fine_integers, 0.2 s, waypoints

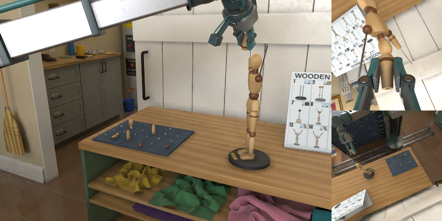R 609 -693 409, 77 -1 -64, 27 91 32, 19. Base. Camera -230 -880 474, 84 45 -30, 46 -89 -2
60944,-69273,40861,4929,22252,2207,1883,0,0,0

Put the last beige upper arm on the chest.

60339,-74239,44044,3922,21833,2563,0,0,-9,0
